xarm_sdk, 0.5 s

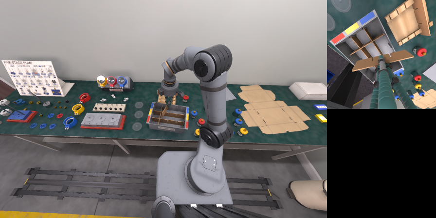R 489 132 151, 0 -1 -100, 100 5 0, 8. Base. Head 0 54. Camera 12 169 764, 58 0 -81, 0 -100 0
arm.set_servo_cartesian([488.8, 131.7, 151.5, 180.0, 0.5, 93.0])
arm.set_gripper_position(53)
base.move(0.0, 0.0, 0.0)
head.move(0.0, 54.4)

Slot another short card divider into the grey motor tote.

arm.set_servo_cartesian([457.6, 128.8, 143.8, 180.7, 0.1, 109.5])
arm.set_gripper_position(1)
head.move(-0.1, 54.4)
